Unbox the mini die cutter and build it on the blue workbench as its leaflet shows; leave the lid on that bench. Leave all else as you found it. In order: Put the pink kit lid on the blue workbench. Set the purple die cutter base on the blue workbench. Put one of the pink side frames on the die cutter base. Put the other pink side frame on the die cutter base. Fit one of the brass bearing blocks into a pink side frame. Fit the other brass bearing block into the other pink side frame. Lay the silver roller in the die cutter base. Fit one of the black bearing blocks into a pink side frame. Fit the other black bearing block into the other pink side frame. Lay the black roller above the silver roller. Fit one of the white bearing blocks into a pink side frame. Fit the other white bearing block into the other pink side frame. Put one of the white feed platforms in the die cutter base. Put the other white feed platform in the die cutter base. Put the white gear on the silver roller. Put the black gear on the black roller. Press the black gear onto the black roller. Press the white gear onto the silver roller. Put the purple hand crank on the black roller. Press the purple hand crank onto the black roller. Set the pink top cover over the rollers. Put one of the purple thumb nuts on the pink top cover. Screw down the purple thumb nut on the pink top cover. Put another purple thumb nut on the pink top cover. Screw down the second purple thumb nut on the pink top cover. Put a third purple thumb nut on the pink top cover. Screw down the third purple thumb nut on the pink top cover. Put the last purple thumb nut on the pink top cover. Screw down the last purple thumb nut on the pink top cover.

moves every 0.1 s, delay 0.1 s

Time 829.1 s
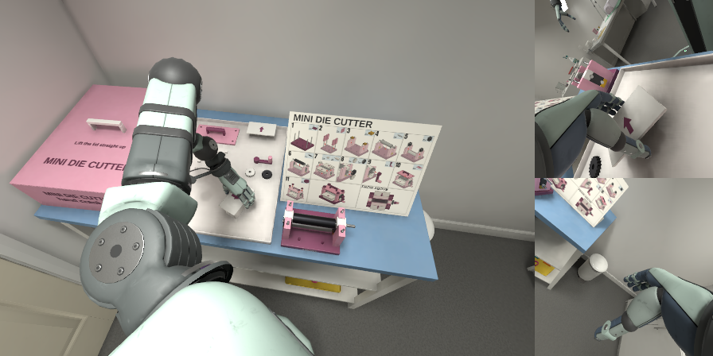C555 R636626222501600500540500592081t513490603i518589604m504590605r490590602e594585144 L480676350503600501417502556076t513505604i518416605m503417606r490416602e463566345 E543555

L499493499
L499488499
L499487499
L500489499500494500500
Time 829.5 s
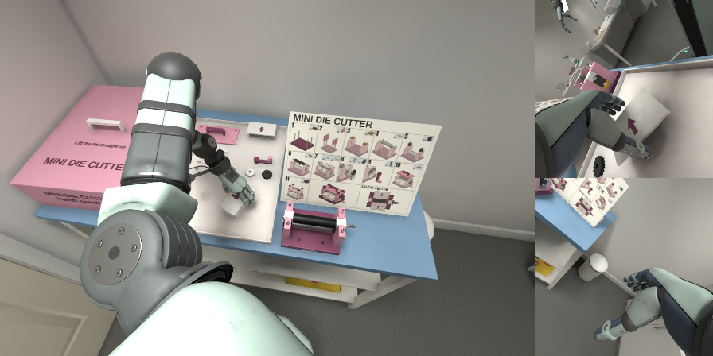C555 R636626222501600500540500592081t513490603i518589604m504590605r490590602e594585144 L479672350503600501417502556076t513505604i518416605m503417606r490416602e463562345 E543555

L500494499500474499500e479488496
L499498499499456499500
L498500499498449499500
L499500499498448499500
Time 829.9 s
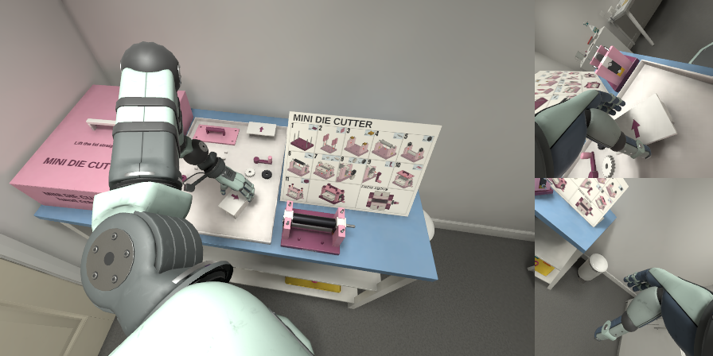C555 R636626222501600500540500592081t513490603i518589604m504590605r490590602e594585144 L480670350503600501400503505076t513505604i518416605m503417606r490416602e453558343 E543555

L500500499498447499500
L500500500499448499500
L500500500499448500500
L500500500499450500500
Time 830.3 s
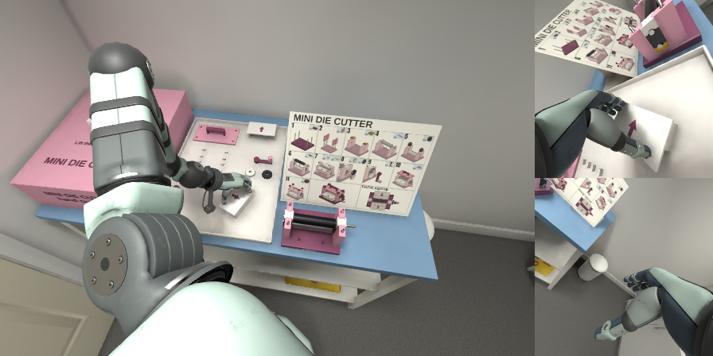C555 R636626222501600500540500592081t513490603i518589604m504590605r490590602e594585144 L480670350503600500426502433076t513505604i517416605m503417606r490416602e444557340 E543555

L499499500499456499500e495505499
L498500500499462500500
L499500500499466500500e507501503
L500500500499472500500
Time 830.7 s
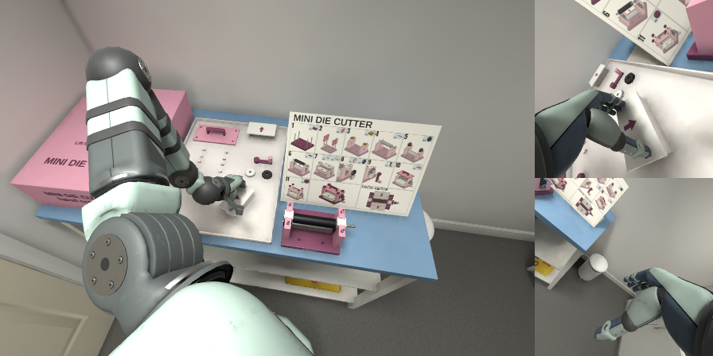C555 R636626222501600500540500592081t513490603i518589604m504590605r490590602e594585144 L480671350503600500476501403076t513505604i517416605m503417606r490416602e444559341 E544555

L499500499499477500500
L497500500499479501500e521506507
L496499500500479501500
L498499501500478501500
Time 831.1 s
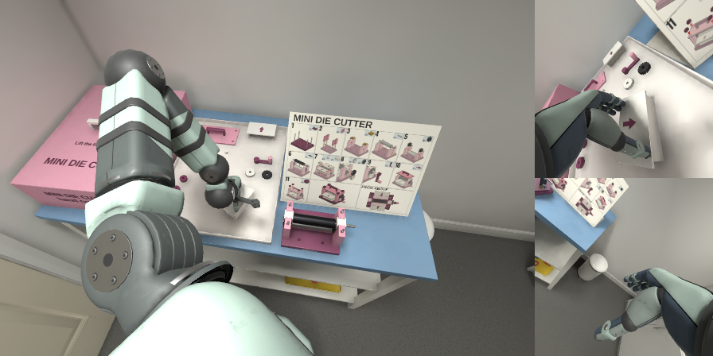C555 R636626222501600500540500592081t513490603i518589604m504590605r490590602e594585144 L480671350503600500508500400076t513505604i517416605m503417606r490416602e452562343 E544555

L498499501500475500500
L498499501500472500500
L498498500500470500500
L498498500499465500500e543496499
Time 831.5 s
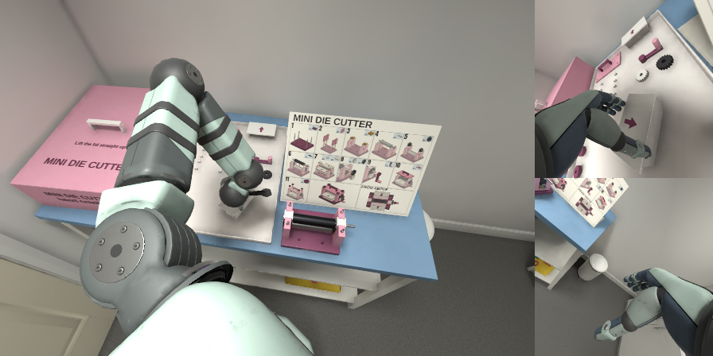C555 R636626222501600500540500592081t513490603i518589604m504590605r490590602e594585144 L480671350504600500546499411076t513505604i517416605m503417606r490416602e467567346 E543555

L498499500499456500500e542491497
L499499500500461500500
L500499499500480500500
L498500500
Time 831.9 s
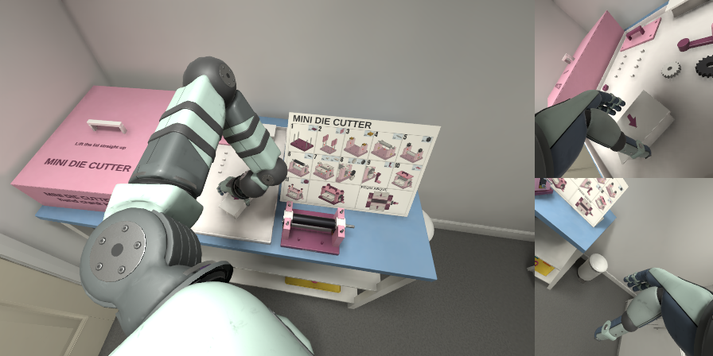C555 R635627222501600500540500592081t513490603i518589604m504590605r490590602e593585144 L479671350503600501582498443076t513505604i517416605m503417606r490416602e478565345 E543555

hold
hold
hold
hold
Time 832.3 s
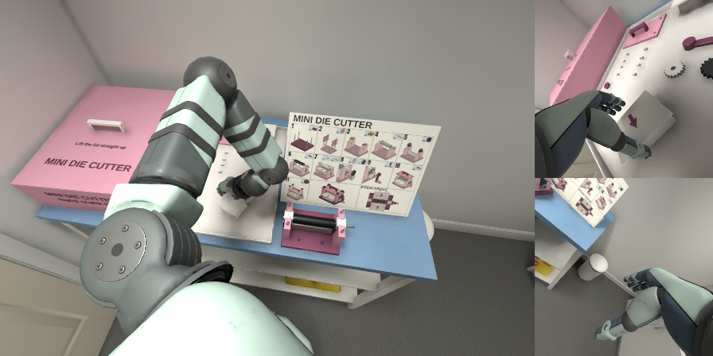C555 R636626222501600500540500592081t513490603i518589604m504590605r490590602e594585144 L479671350503600501582498443076t513505604i517416605m503417606r490416602e478565345 E544555

L499501500
hold
L499500500
hold
hold
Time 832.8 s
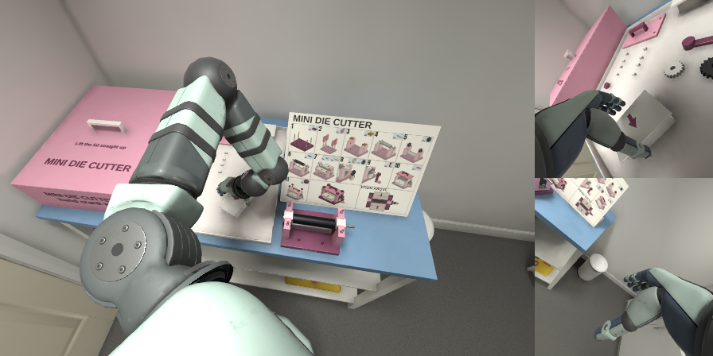C555 R636627222501600500540500592081t513490603i518589604m504590605r490590602e594585144 L479671350503600501582498443076t513505604i517416605m503417606r490416602e478565345 E543555

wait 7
L498503500499498501500
L498507500498498502500
L498510500498499502500
L499510500499499502500
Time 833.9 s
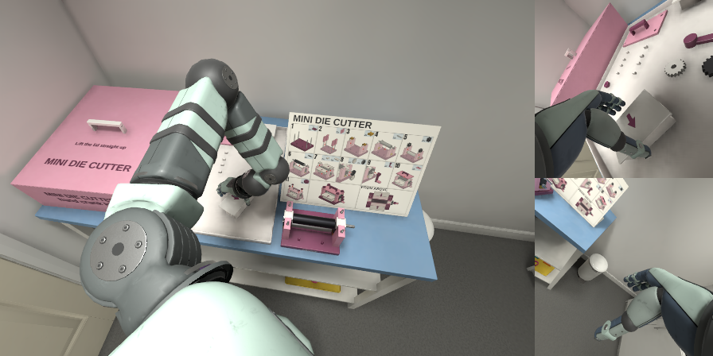C555 R636627222501600500540500592081t513490603i518589604m504590605r490590602e594585144 L479673350501600499583499445076t513505604i517416605m503417606r490416602e480567345 E543555

L499506500
hold
hold
Lt500498500i500503500m500501500r500501500
Lt500495500i500506500m500504500r500505500
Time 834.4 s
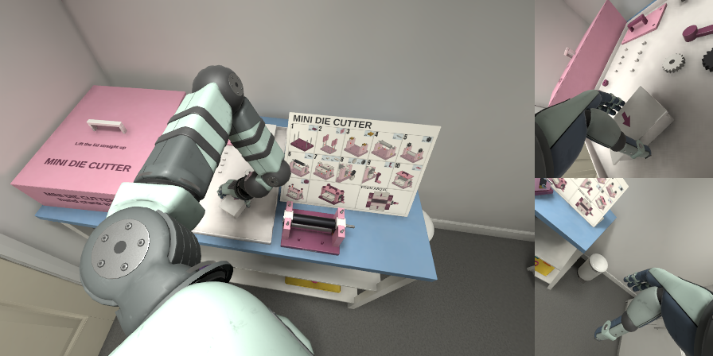C555 R636627222501600500540500592081t513490603i518589604m504590605r490590602e594585144 L479675350500600498584500445076t513505604i517417605m503417606r490416602e481569345 E543555

Lt500495500
Lt500495500i500505500m500504500r500505500
Lt500495500i500506500m500505500r500505500
Lt500495500i500506500r500505500
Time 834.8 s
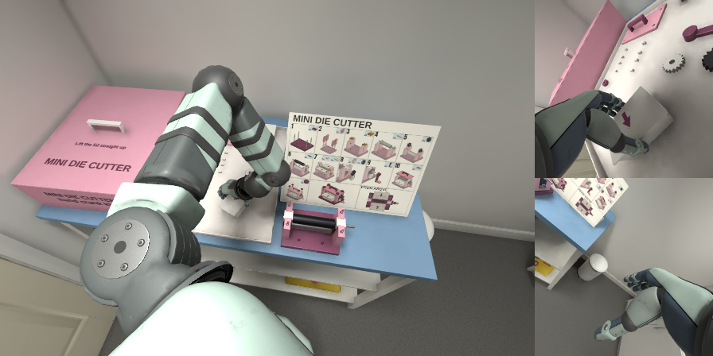C555 R636627222501600500540500592081t513490603i518589604m504590605r490590602e594585144 L479675350500600498584500445064t513499604i517424605m503422606r490422602e481569345 E543555

Lt500498500i500501500m500505500r500505500
Lt499500500m500505500r500505500
Lm500505500r500499500
Lt500495500i500503500m500500499r500501500
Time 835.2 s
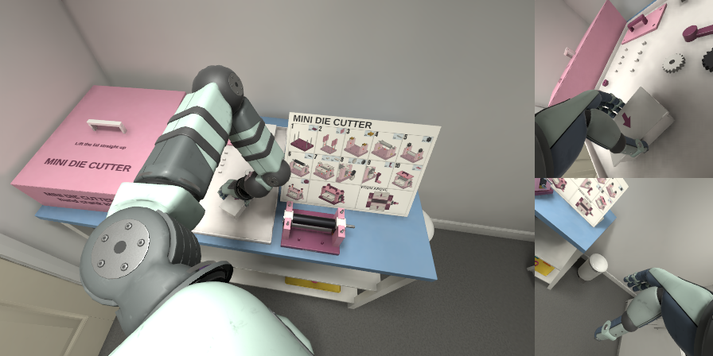C555 R636627222501600500540500592081t513490603i518589604m504590605r490590602e594585144 L479675350500600498584499445062t513500604i517425605m503426606r490426602e481569345 E543555

Lt500488500i500506500
Lt501483500i500508500m500502499
Lm500504500r500502500
Li500509500m500505500
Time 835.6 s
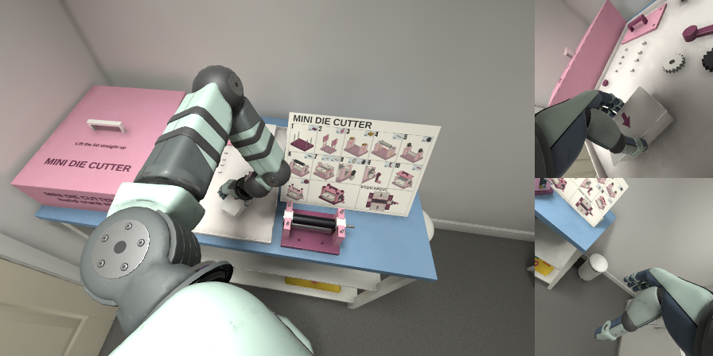C555 R636627222501600500540500592081t513490603i518589604m504590605r490590602e594585144 L479675350500600498584499445059t513497604i518426605m503425605r489425602e481569345 E543555

Lt500486500m500505500r500503500
hold
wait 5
L499498499
L499490499
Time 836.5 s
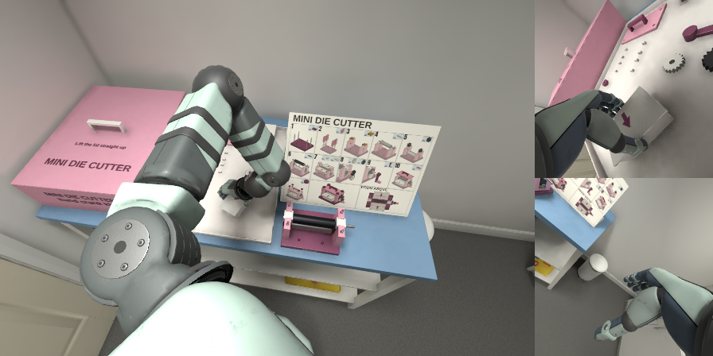C555 R636627222501600500540500592081t513490603i518589604m504590605r490590602e594585144 L479675350500600498584500445059t513497604i518426605m503426605r489425602e481569345 E543555

L500481500500501499500e500480498
L504473500499503499500e505471495
L510468498499506499500
L519463498498510498500
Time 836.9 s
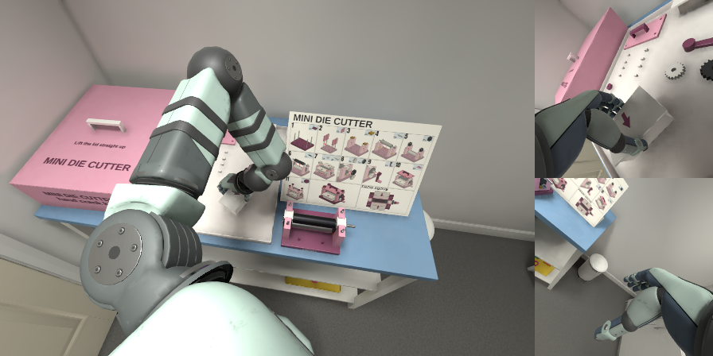C555 R636626222501600500540500592081t513490603i518589604m504590605r490590602e594585144 L482664350501600498581498441059t513497604i518426605m503426605r489425602e481557343 E543555

L526461498497514497500
L529461498496516496500e497463488
L530464498496517496500e500463485
L531471498496517496500
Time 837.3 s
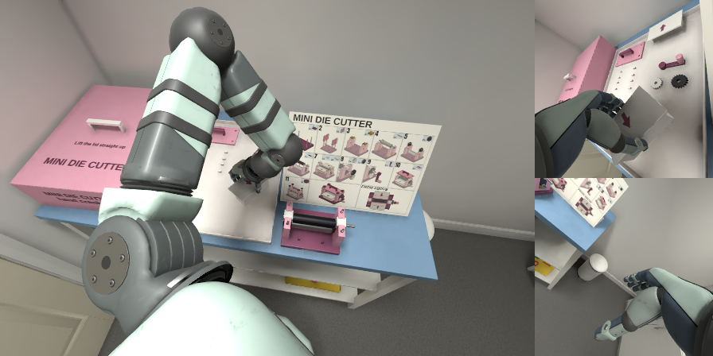C555 R636626222501600500540500592081t513490603i518589604m504590605r490590602e594585144 L494648349505600492565491425059t513497604i518426605m503426605r489425602e480541338 E543555

L532478499496517497500
L531487499495517497500
L532493499495517497500
L531497499495517497500
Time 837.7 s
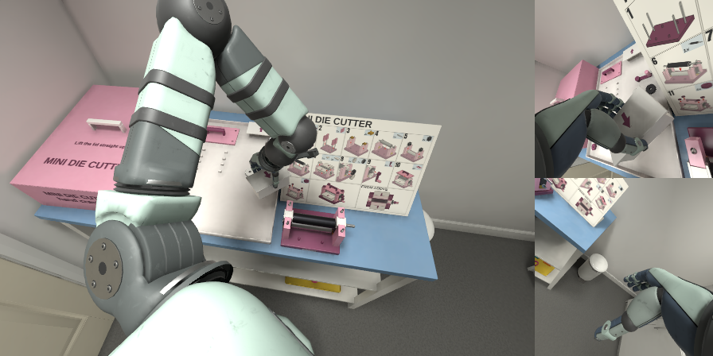C555 R636626222501600500540500592081t513490603i518589604m504590605r490590602e594585144 L508641349506599484543483412059t513497604i518426605m503426605r489425602e481535335 E543555

L532499499495517497500
L532500499495517498500
L532499499495517498500
L531499498495517498500t499485500
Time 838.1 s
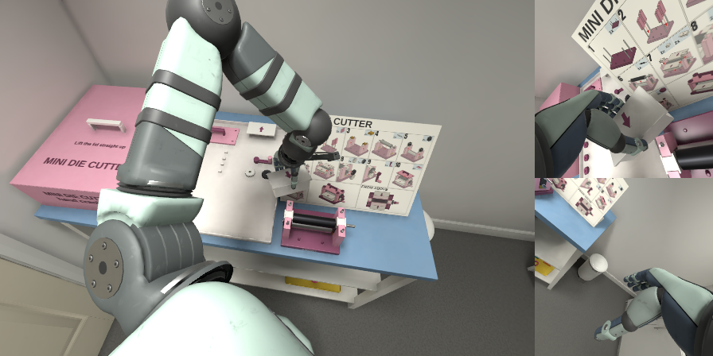C555 R636626222501600500540500592081t513490603i518589604m504590605r490590602e594585144 L523641348503597475519475405059t513497604i518426605m503426605r489425602e484536334 E543555

L532500499495517498500
L532501499495517499500
L530503499495517499500
L523517499496513499500
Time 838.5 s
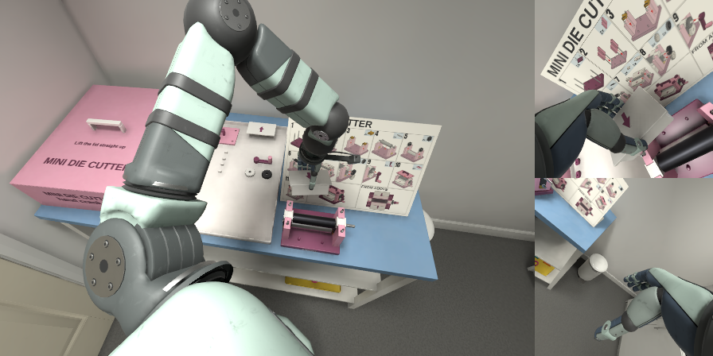C555 R636626222501600500540500592081t513490603i518589604m504590605r490590602e594585144 L537642347497595468494467406059t513497605i518426605m503426605r489425602e490538334 E543555

L515531500498508500500
L506532500499504500500
L501524500
L499512500
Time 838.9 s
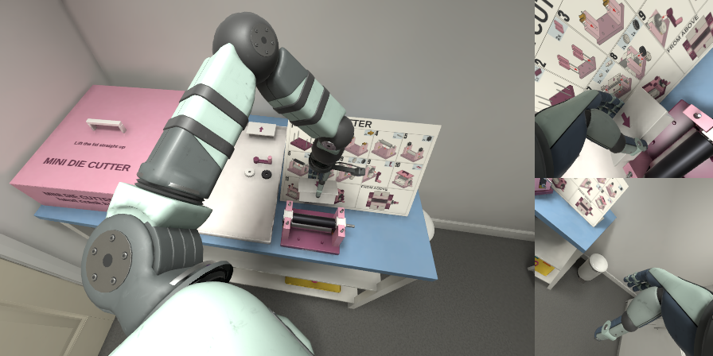C556 R635626222501600500540500592081t513490603i518589604m504590605r490590602e593585144 L541654346495594465487465407059t513497605i518426605m503426605r489425602e496546335 E543555

L498503500
hold
hold
hold
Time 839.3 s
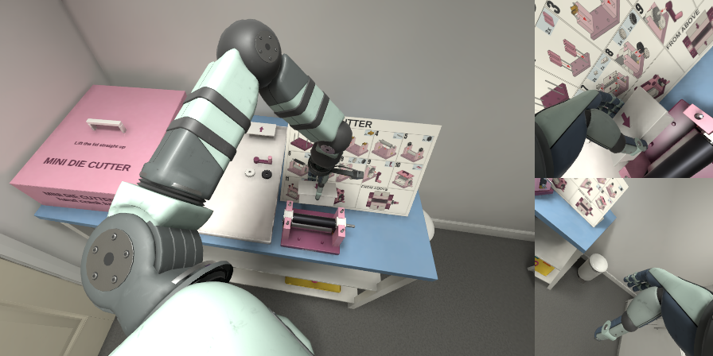C555 R635626222501600500540500592081t513490603i518589604m504590605r490590602e594585144 L541655347495594466487465407059t513497605i518426605m503426605r489425602e496547335 E543555

hold
hold
L498499500
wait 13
L498507497500501500500
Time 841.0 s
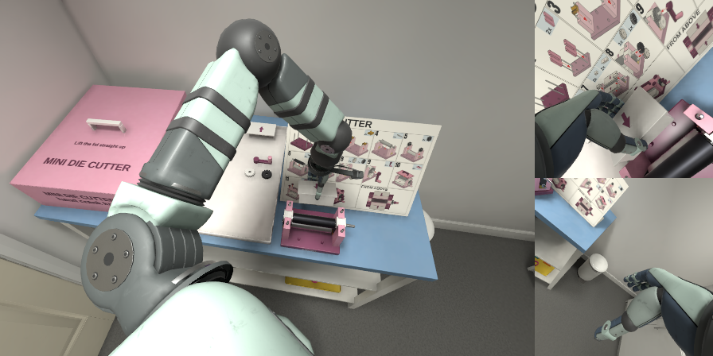C555 R635626222501600500540500592081t513490603i518589604m504590605r490590602e593585144 L541655347495594466487465407059t513497605i518426605m503426605r489425602e496547335 E543555

L497515494499502501500
L497519493
L498519493499501501500
L498519493
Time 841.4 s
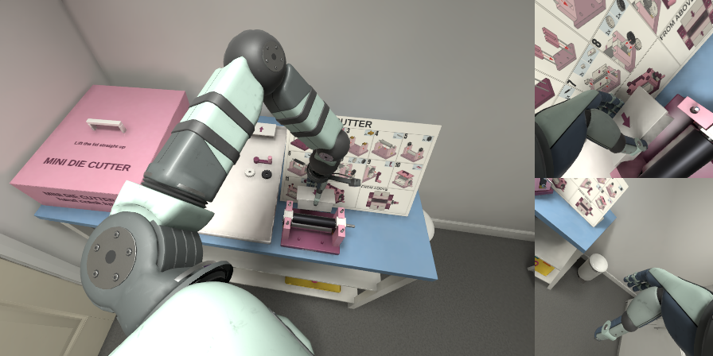C555 R635626222501600500540500592081t513490603i518589604m504590605r490590602e593585144 L540663344493593464486464408059t513497605i518426605m503426605r489425602e499552336 E543555

L498516493500501501500e505515502
L498509496500501500500e502510502
hold
hold
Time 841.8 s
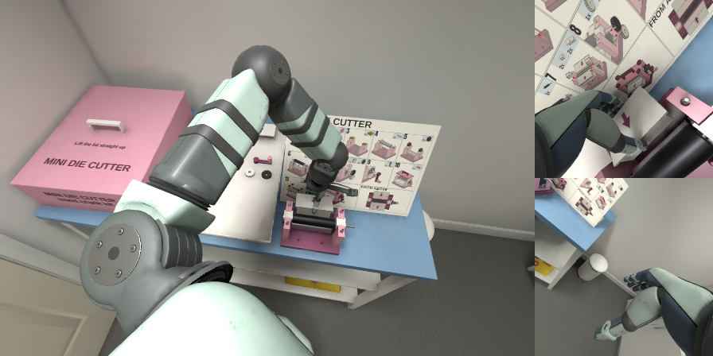C555 R635626222501600500540500592081t513490603i518589604m504590605r490590602e593585144 L540668342492593464485463408059t513497605i518426605m503426605r489425602e500556336 E543555

L499499500
hold
L499500499
L499502498
L499504498
L499504499
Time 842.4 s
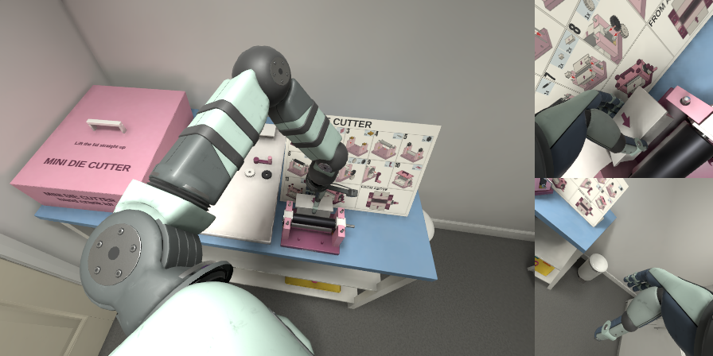C555 R635626222501600500540500592081t513490603i518589604m504590605r490590602e593585144 L540668341492593464485463408059t513497605i518426605m503426605r489425602e501557336 E543555

L499505499
L499505499
L499504499
L498502499502500500500
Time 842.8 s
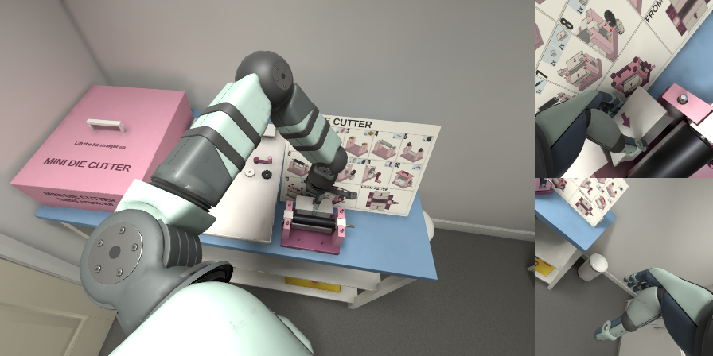C555 R635626222501600500540500592081t513490603i518589604m504590605r490590602e593585144 L540670341492593464485463408059t513497605i518426605m503426605r489425602e502559336 E543555

L498501499
hold
hold
hold
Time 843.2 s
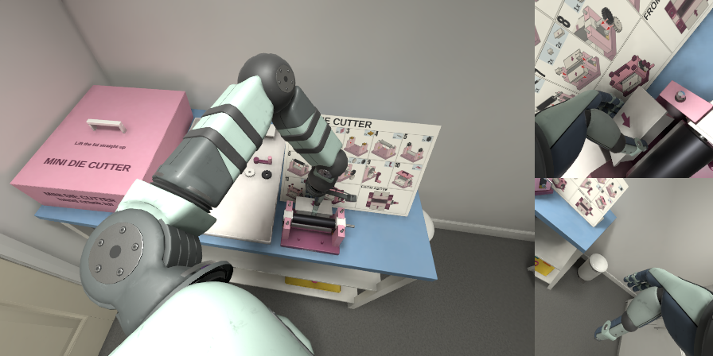C555 R635626222501600500540500592081t513490603i518589604m504590605r490590602e593585144 L540671341492594466485465408059t513498604i517426605m503426605r489425602e502559336 E543555

Lt500491500i499505500m500502500r500502500
Lt500499500i500501500m500501500r500501500
Lt500501500i500499500m500499500r500499500
hold
Lt500500501i500499500m500498500r500498500
Lt500501500i500499500r500498500
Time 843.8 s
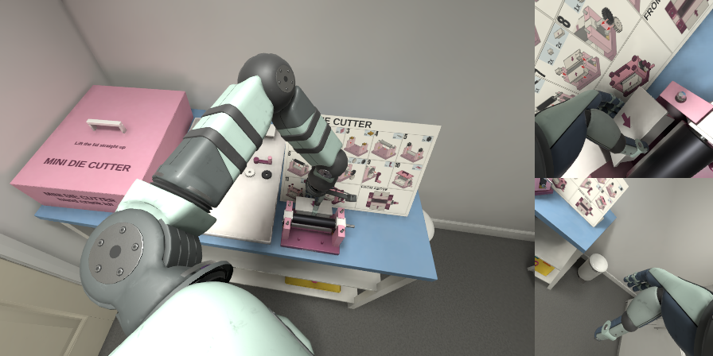C555 R635626222501600500540500592081t513490603i518589604m504590605r490590602e593585144 L540671341492594466485465408063t513500604i517425605m503425605r489424602e502559336 E543555

L499500500t500503500i500496500m500496500r500495500
Lt500505500i500493500m500494500r500494500
Lt500504500
hold
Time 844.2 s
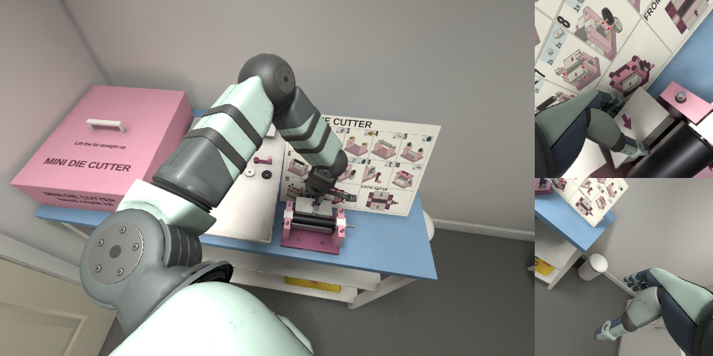C555 R635626222501600500540500592081t513490603i518589604m504590605r490590602e593585144 L540671341492594466485465408073t513505605i517419605m503420605r489418602e502559336 E543555

L498498500
L499493502m500498500
L499489504
L499488503t500499500
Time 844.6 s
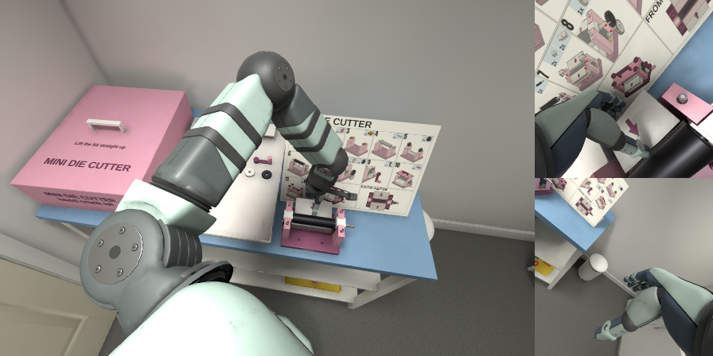C555 R635626222501600500540500592081t513490603i518589604m504590605r490590602e593585144 L540669342492594466485465408075t513505605i517418605m503418605r489418602e502557336 E543555

L499488503t500498500
L499487503
L499484503
L499477505
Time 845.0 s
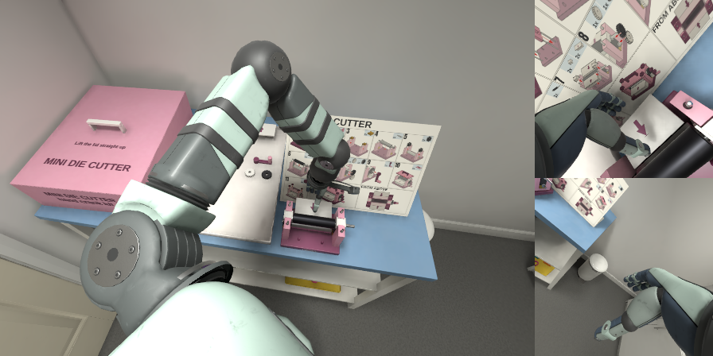C555 R635626222501600500540500592081t513490603i518589604m504590605r490590602e593585144 L541663343492594466485465408073t513503605i517418605m503418605r489418602e500553336 E543555

L499473505
L499475504
L499481503
L499490502
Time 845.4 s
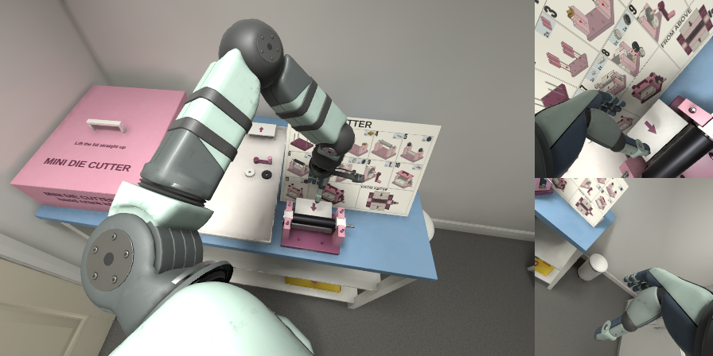C555 R635626222501600500540500592081t513490603i518589604m504590605r490590602e594585144 L541653345492594466485465408073t513503605i517418605m503418605r489418602e497546335 E543555

hold
hold
hold
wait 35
L491493506501499499500t500502500i500498500m500499500r500498500
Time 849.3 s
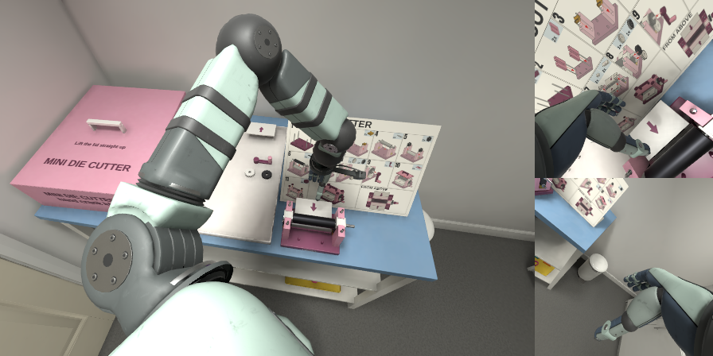C555 R635626222501600500540500592081t513490603i518589604m504590605r490590602e593585144 L541652345492594466485465408073t513503605i517418605m503418605r489418602e496545335 E543555

L482486512502499499500
L473479518503498499500i500499500
L467474523503498499500
L464471525503498499500e460484502
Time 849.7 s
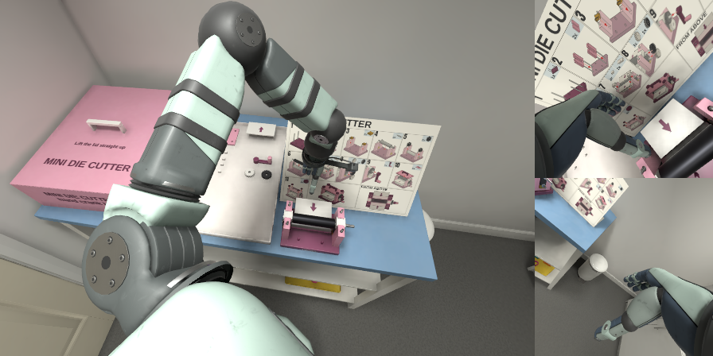C555 R635626222501600500540500592081t513490603i518589604m504590605r490590602e593585144 L533646352494595469486469406076t513505605i517416605m503417605r489416602e485539336 E543555

L464470525504497500500e459486500
L464470526504497500500e460487497
L464470526504498499500
L463471526504498499500
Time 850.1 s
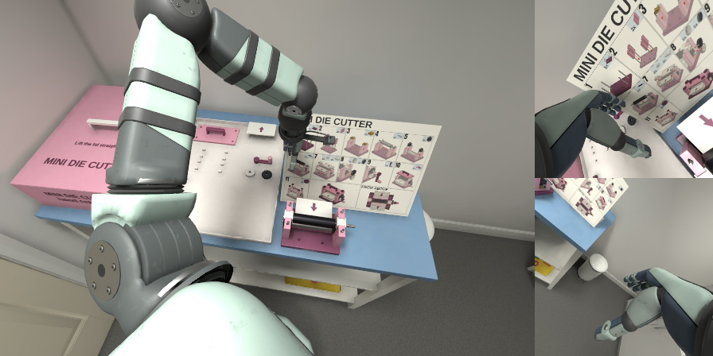C555 R636626222501600500540500592081t513490603i518589604m504590605r490590602e594585144 L518633363496597474490474404076t513505605i517416605m503417605r489416602e467533335 E543555

L462473526504497499500
L461480528504497500500
L459489530504497500500
L458497531505497500500
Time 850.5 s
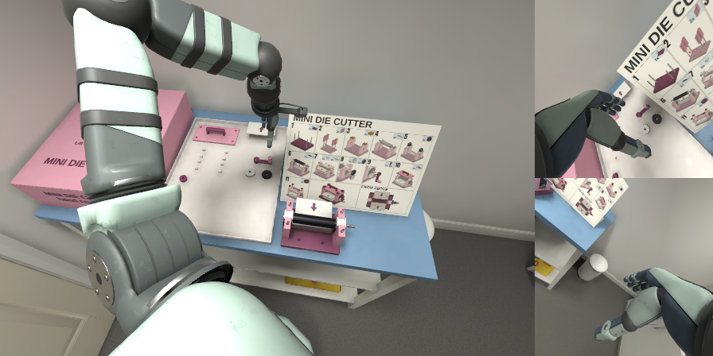C555 R636626222501600500540500592081t513490603i518589604m504590605r490590602e594585144 L502623376498598480493480402076t513505605i517416605m503417605r489416602e451532332 E543555

L458503532505497499500
L460513529505498499500e475520503
L464524526505498500500e480525506
L466532525504498500500
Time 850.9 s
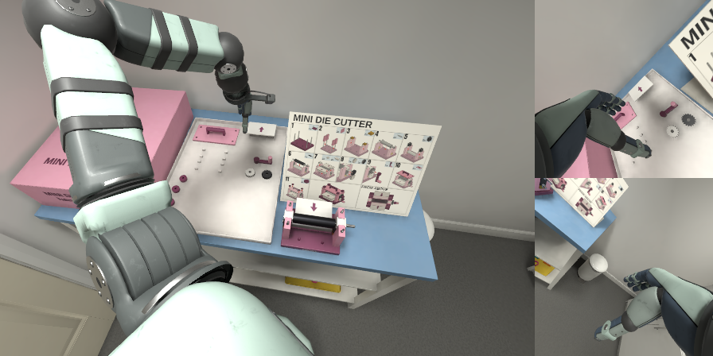C555 R636626222501600500540500592081t513490603i518589604m504590605r490590602e594585144 L485627389499599487497487401076t513505605i517416605m503417605r489416602e440540332 E543555

L468535524504498500500
L469535523504498500500
L469536522504498500500
L468535523504498499500
